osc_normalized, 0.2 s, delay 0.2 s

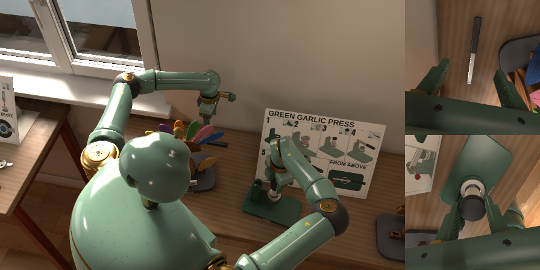R 490 -50 161, 0 0 -100, -37 -93 0, 36. L 537 328 154, 1 -1 -100, -88 -47 0, 70. Base. Camera -146 -422 1350, 40 47 -79, 73 -68 -3

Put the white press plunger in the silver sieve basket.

[0.000, 0.000, 0.000, 0.000, 0.000, 0.000, 0.52, -0.081, 0.108, -0.165, 0.000, 0.001, 0.049, -0.28, 0.000, 0.000, 0.000]
